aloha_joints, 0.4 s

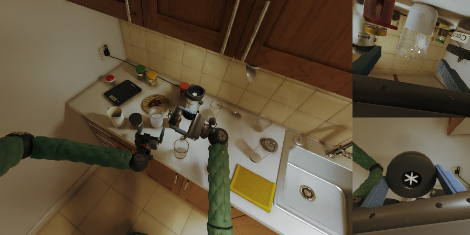R joints 24 9 -28 94 -60 70 -87, 696 120 275, -24 93 28, 96 18 23, 87. L joints 23 46 -65 120 -44 -84 -83, 677 249 103, 93 35 -13, -36 93 -7, 109. Torso joints 916. Base. Camera 323 -80 832, 53 29 -80, 54 -84 5
[0.399, 0.810, -1.126, 2.086, -0.761, -1.474, -1.441, 0.99, 0.418, 0.151, -0.487, 1.638, -1.048, 1.222, -1.527, 0.79, 0.916, 0.000, 0.000, 0.000]

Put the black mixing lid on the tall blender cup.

[0.418, 0.786, -1.120, 2.044, -0.729, -1.513, -1.509, 0.99, 0.417, 0.150, -0.488, 1.640, -1.050, 1.221, -1.526, 0.70, 0.916, 0.000, 0.000, -0.001]
